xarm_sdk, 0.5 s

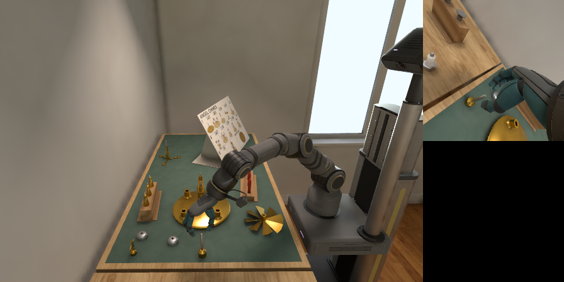R 569 323 902, 0 0 -100, 97 25 0, 34, tips 12 16 104, 20 63 105, 6 63 105. Base. Camera 533 860 1414, 0 -92 -40, -100 0 -1
arm.set_servo_cartesian([569.2, 322.8, 901.9, -180.0, 0.0, 104.6])
arm.set_gripper_position(359)
arm.move_thumb(12.1, 16.1, 104.1)
arm.move_index(19.9, 62.9, 105.0)
arm.move_middle(5.5, 62.5, 105.2)
base.move(0.0, 0.0, 0.0)

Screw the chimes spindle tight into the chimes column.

arm.set_servo_cartesian([568.7, 322.7, 838.7, -180.0, 0.0, 104.6])
arm.move_thumb(12.2, 15.8, 104.1)
arm.move_index(19.9, 63.0, 105.0)
arm.move_middle(5.5, 62.2, 104.5)
base.move(0.0, 0.1, 0.0)
